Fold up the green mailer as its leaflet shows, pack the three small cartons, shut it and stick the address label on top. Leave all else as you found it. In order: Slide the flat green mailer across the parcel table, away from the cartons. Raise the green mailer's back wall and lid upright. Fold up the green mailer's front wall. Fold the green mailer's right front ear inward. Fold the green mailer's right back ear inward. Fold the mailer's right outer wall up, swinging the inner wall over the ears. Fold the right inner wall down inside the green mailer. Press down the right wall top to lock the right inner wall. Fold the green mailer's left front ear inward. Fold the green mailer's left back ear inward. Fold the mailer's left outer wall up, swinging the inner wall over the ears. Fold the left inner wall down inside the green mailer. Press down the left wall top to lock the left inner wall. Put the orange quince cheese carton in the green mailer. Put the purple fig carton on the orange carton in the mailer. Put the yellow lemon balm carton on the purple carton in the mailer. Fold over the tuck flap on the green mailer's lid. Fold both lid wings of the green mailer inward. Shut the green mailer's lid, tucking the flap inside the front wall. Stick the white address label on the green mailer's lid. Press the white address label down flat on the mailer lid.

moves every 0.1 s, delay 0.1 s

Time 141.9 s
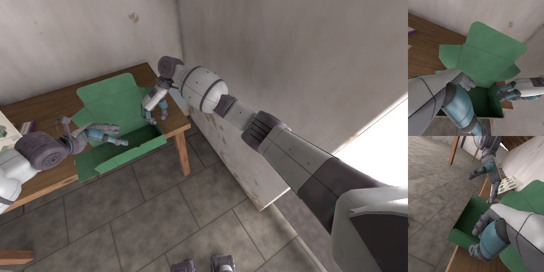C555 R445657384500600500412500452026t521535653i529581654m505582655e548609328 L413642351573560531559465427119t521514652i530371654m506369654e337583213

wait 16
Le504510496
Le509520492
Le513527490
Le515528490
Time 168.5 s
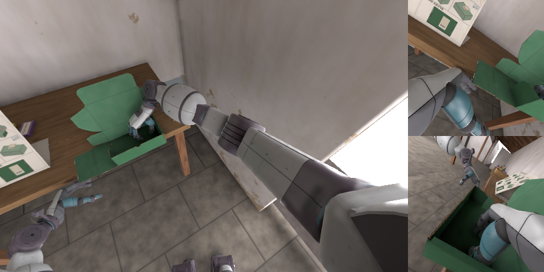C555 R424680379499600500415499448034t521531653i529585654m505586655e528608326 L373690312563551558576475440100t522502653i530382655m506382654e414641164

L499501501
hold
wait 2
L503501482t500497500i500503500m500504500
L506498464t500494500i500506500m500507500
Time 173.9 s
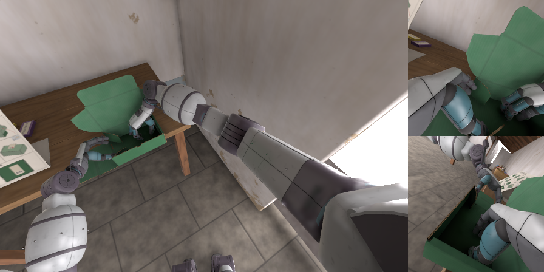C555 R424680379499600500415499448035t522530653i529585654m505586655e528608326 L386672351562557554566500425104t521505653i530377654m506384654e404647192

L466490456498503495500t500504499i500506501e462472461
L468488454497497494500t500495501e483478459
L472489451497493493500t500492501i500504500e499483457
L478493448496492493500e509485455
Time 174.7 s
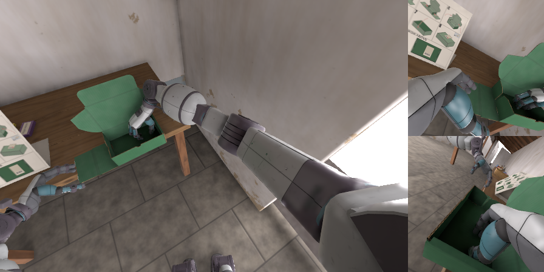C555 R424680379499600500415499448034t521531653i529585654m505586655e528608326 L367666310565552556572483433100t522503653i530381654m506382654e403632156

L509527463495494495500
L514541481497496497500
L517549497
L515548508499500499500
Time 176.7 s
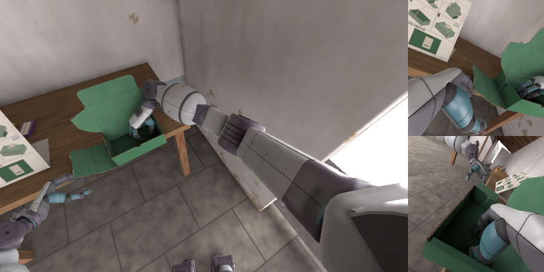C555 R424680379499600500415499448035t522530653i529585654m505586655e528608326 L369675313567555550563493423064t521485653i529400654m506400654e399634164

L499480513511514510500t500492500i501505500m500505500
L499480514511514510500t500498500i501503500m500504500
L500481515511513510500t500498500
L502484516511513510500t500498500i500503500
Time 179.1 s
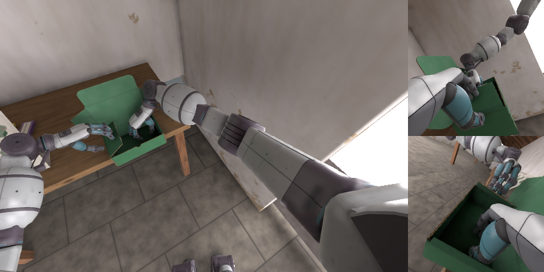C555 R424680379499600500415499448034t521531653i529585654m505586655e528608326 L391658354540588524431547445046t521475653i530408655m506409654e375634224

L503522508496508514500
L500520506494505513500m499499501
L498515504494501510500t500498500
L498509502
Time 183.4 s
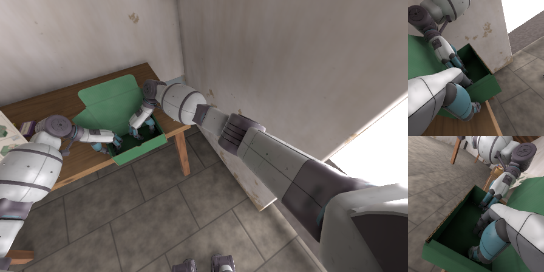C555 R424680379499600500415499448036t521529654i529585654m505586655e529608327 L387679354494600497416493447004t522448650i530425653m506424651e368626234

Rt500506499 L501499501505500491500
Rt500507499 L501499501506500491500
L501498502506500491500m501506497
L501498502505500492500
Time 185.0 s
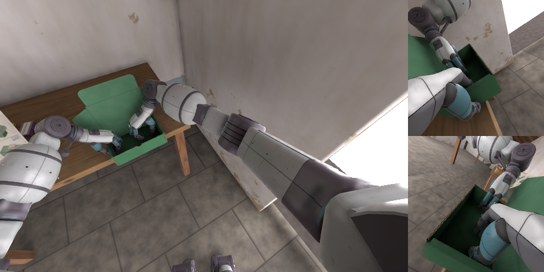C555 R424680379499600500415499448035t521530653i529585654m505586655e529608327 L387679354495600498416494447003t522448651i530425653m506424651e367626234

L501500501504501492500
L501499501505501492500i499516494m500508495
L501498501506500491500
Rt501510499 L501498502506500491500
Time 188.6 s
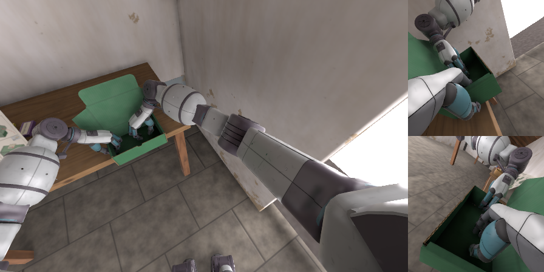C555 R424680378498600499415498448030t522535653i530586655m505585655e528608326 L388679354504600502415504447003t522448651i530424653m506424650e368626232

Rt499488502i500499500 L499498501506500491500
Rt499488502 L499498501
Rt499488501
Rt499488501 L501500502498500504500
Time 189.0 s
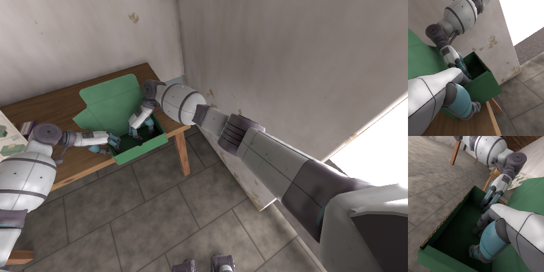C555 R423680378498600499415498448032t522533653i530585655m505585655e528608326 L388678354511599507416514448003t522447651i530424654m506423651e369628230

Rt499487501 L502501502495500508500t503475488i499517493m500512493
L503501503493500511500
Rt499488502 L502502502493500511500t503473488i499518493m501514493
L501501502495500508500
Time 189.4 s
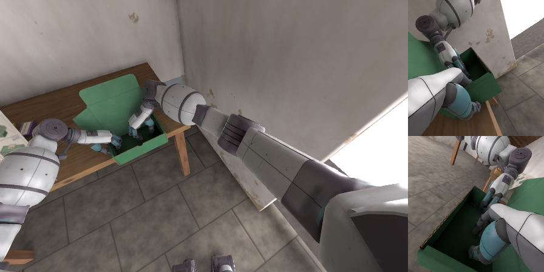C555 R423680378498600499415498448033t522532653i530585655m505585655e528608326 L388679354498600499415498447003t522447651i530424653m506424650e367625234

Rt499487502
hold
hold
L499501500502500497500
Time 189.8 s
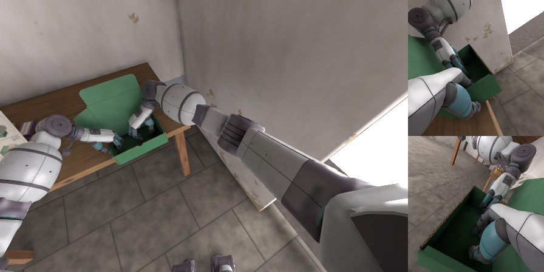C555 R423680378498600499415498448033t521532653i530585655m505585655e528608326 L388679355495600497415494447003t522448652i530424653m507424650e367625235

Rt499487502 L498501499503500495500
L498500499504500493500
Rt499486502 L498499499505500492500
L498499499505500491500
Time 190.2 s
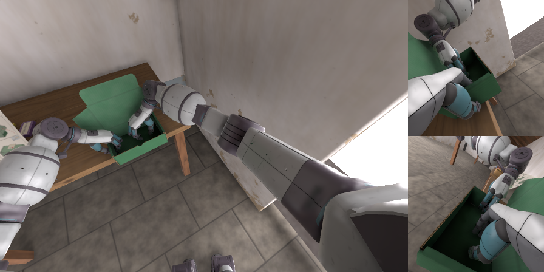C555 R423680378498600499415498448034t521531653i530585655m505585655e528608326 L388679354504600502415505447003t522447651i530424654m507424650e368626232

L498498500505499492500
L498498500504499494500
L498499501502500498500
L500500502498500503500
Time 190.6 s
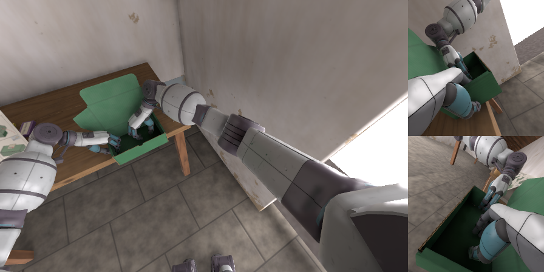C555 R423680378498600499415498448034t522531653i530585655m505585655e528608326 L388678354511599507416514448003t522447651i530423654m507423651e369628230

L501500502495500508500
Rt499487501 L502501502493500511500
L502501502493500511500
L501501502495500507500
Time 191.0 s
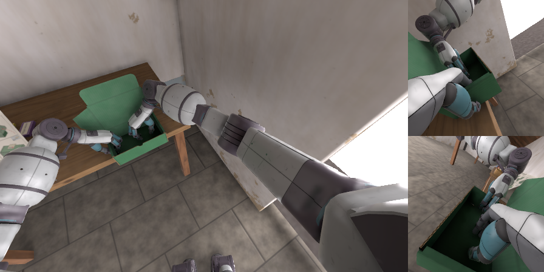C555 R423680378498600500415498448038t521527654i530585655m505585655e528608326 L388679355497600498415496447003t522447652i530424654m507424650e367625234

Rt499491501 L500501501498500503500
Rt500493501
Rt500495501
Rt500497501
R503509501t500494500i500503500m500503500
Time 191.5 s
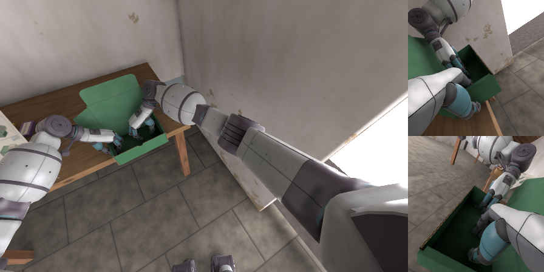C555 R423680378499600500415499448039t521526654i530585655m505585655e528608326 L388679354496600498415495447003t522447652i530424654m507424650e366624235

R503506501i500504500m500504500
R502500501
R502484501t501494501
R501465501
R500449501t501504500
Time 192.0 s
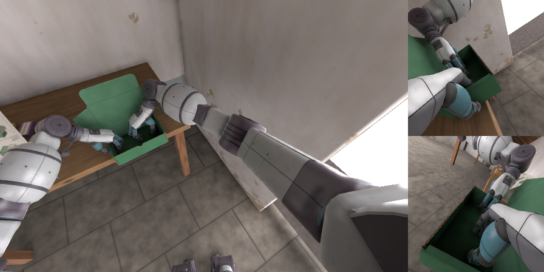C555 R424676378498600499415498448049t521520654i530589655m505589655e532608327 L388678354496600497415495447003t522447652i530424653m507424650e366624234

R500447499t500506499 L498502501
R500447498t500506499 L490502510
R500450500t500504499 L480502520500501500500
R500469500e504487508 L475502527
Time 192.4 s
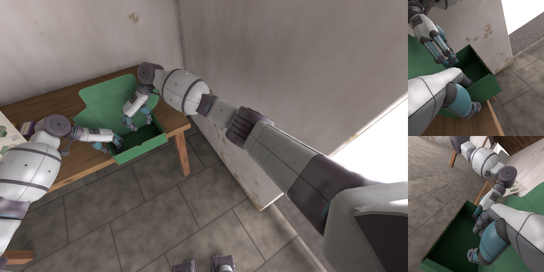C555 R424654378497600500415497448044t521525653i530589655m505589655e536603332 L385678357496600498415495447003t522448652i530424653m507424650e367624239

R500490500e501493504 L474502528500501500500
Re500499501 L474502527500501501500
L474502526500502501500
L474502526
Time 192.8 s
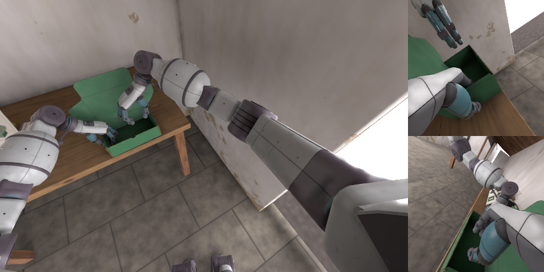C555 R424648378498600499415497448042t522527653i530589655m505589655e536601332 L375679368496600498414495449003t522448652i530424653m507424650e368620252

L475502526500501501500
L484502517
hold
hold
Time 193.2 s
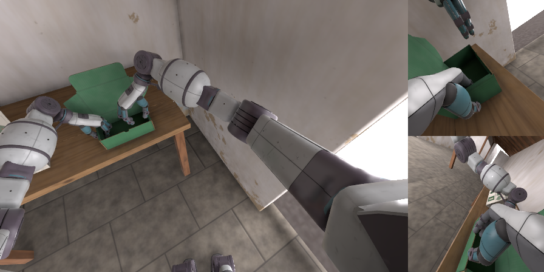C555 R424648378497600499415497448042t522527653i530589655m505589655e536601332 L367679376496600497413495451003t522448652i530424653m507424650e369617261

Li499517494
hold
hold
R499502501
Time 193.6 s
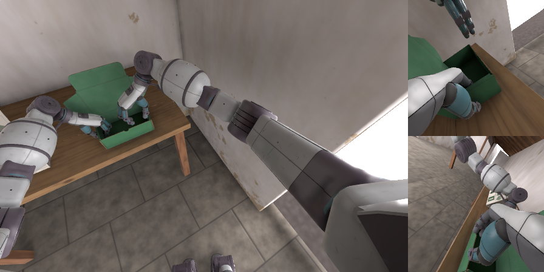C555 R424648378497600499415497448042t522527653i530589655m505589655e536601332 L367679376495600498413495451003t522447652i529424653m507424650e369617261

hold
hold
hold
R500501500 Lt501486495i500509498m500507497
Lt501500500i500501500m500501500
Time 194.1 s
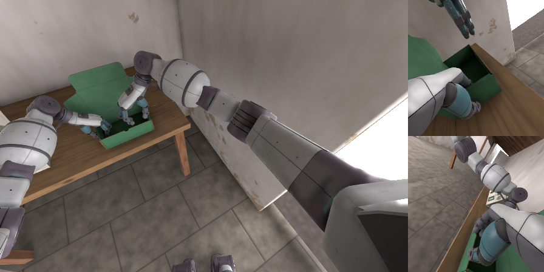C555 R424649378497600499415497448042t522527653i530589655m505589655e536601332 L367679376495600498413495451003t522448652i529424654m507424650e369617261

Lt500501500i500499500m500499500
hold
Lt500500499i500499500m500499500
Li500499500m500499500
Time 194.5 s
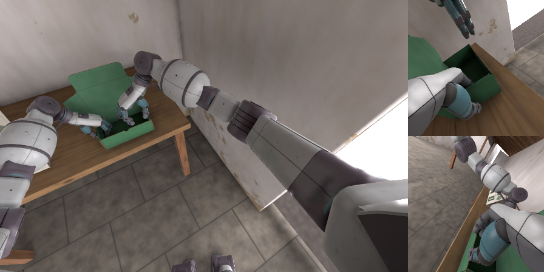C555 R424649378497600499415497448042t522527653i530589655m505589655e536601332 L367679376495600498413495450007t522450652i529422654m507422650e369617261

Lt500501500i500498500m500498500
Lt500501500
hold
hold
Li500499500
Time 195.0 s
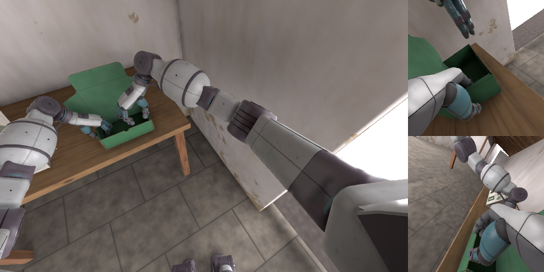C555 R424649378497600499415497448042t522527653i530589655m505589655e536601332 L367679376495600498413495450010t522451652i529421654m507420650e369617261

Lm500501500
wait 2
R498500501496506500500t500496500i500504500m500504500 Lt500502501i500496501m499496504
R496499503492513500500t500493500i500507500m500507500 Lt500501501m499493504
R496499503490516499500t500490500i500510500m500510500
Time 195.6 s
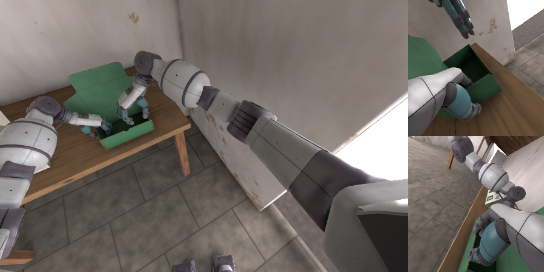C555 R423649378497600494411495456048t521524653i530592655m505593655e536602332 L367679376495600498413495450013t522452652i529420654m506417653e369617261

R496498504490516499500t500489500i500511500m500511500 Lt500499501
R496498504490516500500t500488500i500511500m500511500 Lt500498501
R496499503490517500500t500488500i500511500m500511500 Lt500497500
R496500503490517500500t500488500i500511500m500511500 Lt500500499
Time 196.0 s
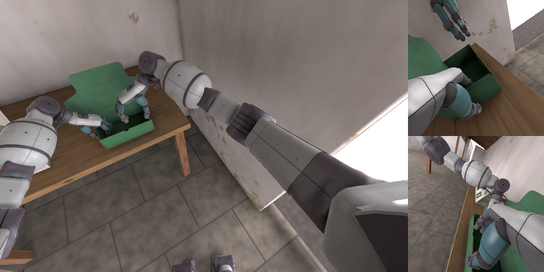C555 R422648379495598480403491479075t521510653i530606655m505606655e536604331 L367679376495600498413495450014t522451653i529419654m506414654e369617261

R496500503490516499500t500488500i500512500m500512500 Lt501492496i500505499m500504499
R496499503490516500500t500488500i500512500m500512500 Lt502479492i500513497m500508498
R496498503490517500500t500488500i500511500m500511500 Lt504467484i500522493m500512496
R496499503490517500500t500489500i500509500m501511500 Lt504468484i500522492m500510496
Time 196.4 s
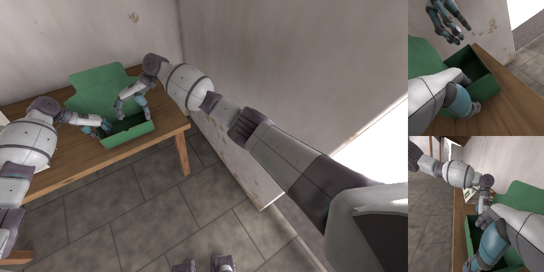C555 R419647380489593466401490506109t521493653i530623655m505622655e537607329 L367679376495600498413495450004t522445651i529421654m506420653e369617261

R497500503490516499500t500491499i500508499m501510500
R497500503490516499500i500505499e508506497 Lm501508497
R497499503490516500500i500503499
R497500503490517500500
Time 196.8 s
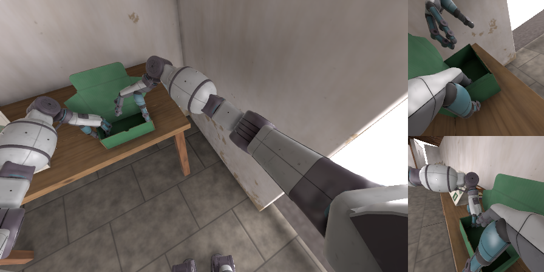C555 R418646380482589457404494527119t521487652i530629654m506630655e539609328 L367679376496600498413495450003t522445651i530421654m506420653e369617260

R497499502490517500500
R496500502491516499500
R496499502491516499500
R497500502490516500500
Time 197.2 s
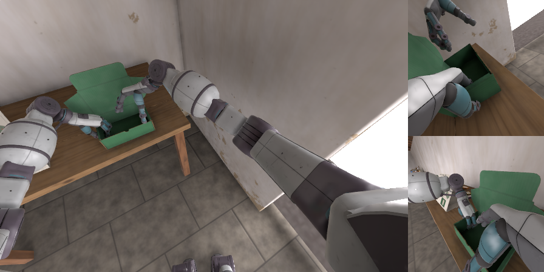C555 R416645381472583451413500549119t521486652i530630653m506630655e542612325 L367679376496600498413495450003t522445651i530421654m506420653e369617260

R498501502490517500500
R497500502490517500500
R497498502490516499500
R497500501490516499500
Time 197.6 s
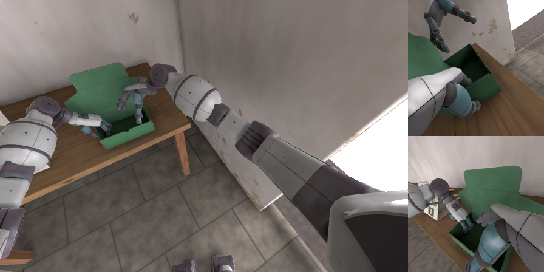C555 R414645382460575447427509567119t521486652i530630653m506630655e544616322 L367679376496600498413495450003t522445651i530421654m506420653e369617260

R497500501490516499500
R497500501490516500500
R497499501490516500500
R497500501490517499500e504507494
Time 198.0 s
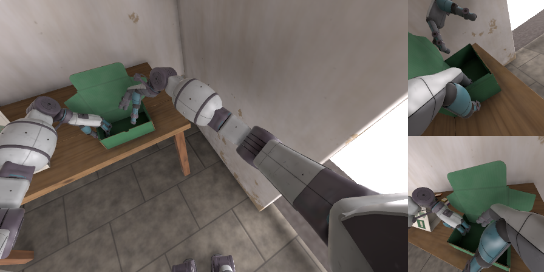C555 R413644382449568447444520580119t521486652i530630653m506630655e545620320 L367679376496600498413495450003t522445651i530421654m506420653e369617260

R496499501491517499500
R496500501491516499500
R497500500491515500500
R498499500494510500500
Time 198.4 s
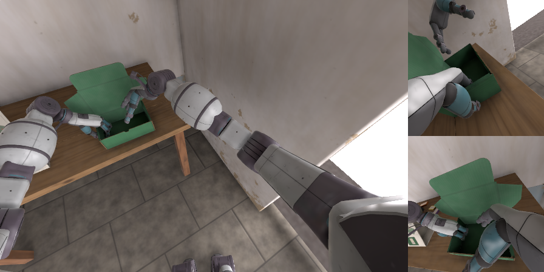C555 R411644383438561451464532587119t521486652i530630653m506630655e545622317 L367679376496600498413495450003t522445651i530421654m506420653e369617260

hold
hold
hold
hold
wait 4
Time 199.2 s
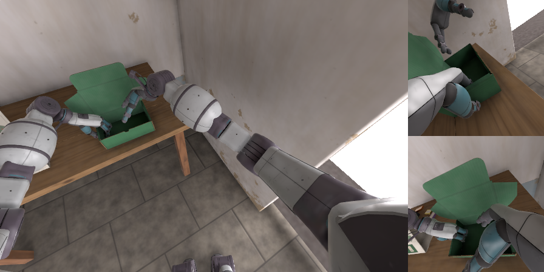C555 R411644383436560453467534588119t521486652i530630653m506630655e545623316 L367679376496600498413495450003t522445651i530421654m506420653e369617260

R482507498500501500500 Lt504476489i499518494m500506498
R463513496500502500500 Lt503481492i500515495m500504499
R451515493499503500500 Lt503485494i500512496m500503499
R451512494e466488503 Lt502487495i500511497m500502500
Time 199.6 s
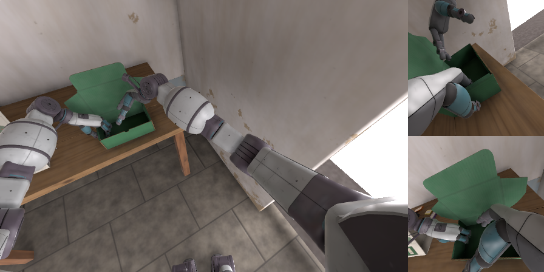C555 R399647382435560453468534588119t521486652i530630653m506630655e535622315 L367679376495600498413495450004t522445651i530421654m506420653e369617260

R452508491e474477514 Lt502489495i499509497
R455504491501501500500e479469522 Lt502490496m500501500
R456503489e478467522 Lt502491496
R457503489e476466520 Lt502491497i500508498
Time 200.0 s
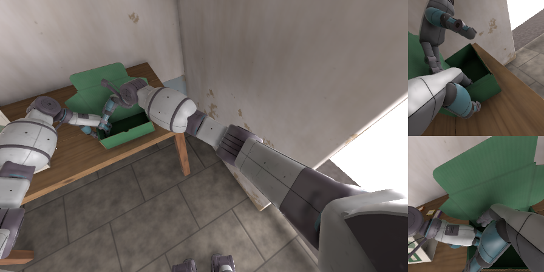C555 R378650377435560454469534589119t521486652i530630653m506630655e525612322 L367679376495600498413495450005t522446651i529421653m506420653e369617260

R464501489e478471515 Li500507498
R474501491e484479510 Lt502491497
R486504494e490487506
R493506496e494492503 Lt502492497
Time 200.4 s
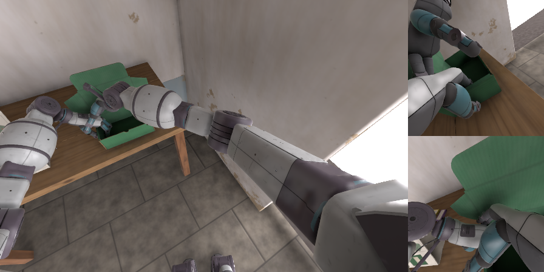C555 R369651374434560454469534589119t521486652i530630653m506630655e518602327 L367679376495600498413495450005t522446652i529421653m506419653e369617260

R498508500e498494503
R499510500e499495502
R500512500m498501499e499497502
R500513499e498497501
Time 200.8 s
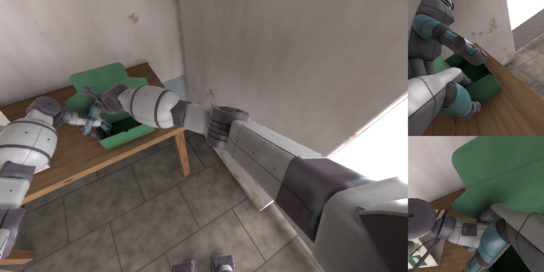C555 R368653374434560455469532589119t521486652i530630653m510627654e517600328 L367679376495600498413495450005t522446652i529421653m506419653e369617261

R500513500m496504500e498499501
Re498500500
Rm495506500
Rm493508500
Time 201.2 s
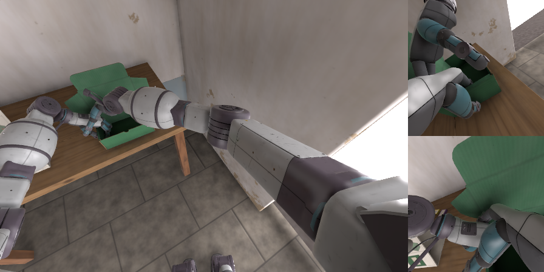C555 R368654374433560456469531590119t521486652i530630653m512626654e517600329 L367679376495600498413495450005t522446651i529421653m506419653e369617261

Rm492509500
Rm491509500 L499501501
R501508501m490510499
Rm489511499
hold
Rm488511498 Lt502493498i500506499
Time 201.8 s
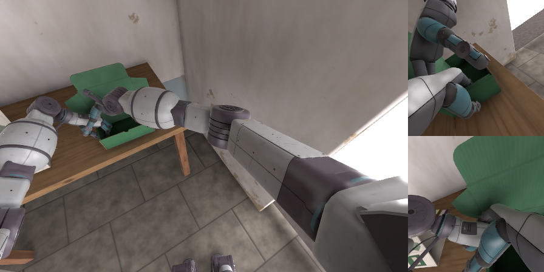C555 R368654374433560456468530590119t521486652i530630653m509627655e518600329 L366679377495600498413495450005t522446651i529421654m506419653e369617261

Rm487512498 Lt501497499i500502499m500500499
Rm487512498 Lt500501500i500499500m500499500
R502510502496501497500m486512498 L499502501
Rm486512497 Lt500501500i500499500m500499500
Rm486512497 Lt500501500i500499500m500499500
Rm486512497 Lt500502500i500498500m500498500
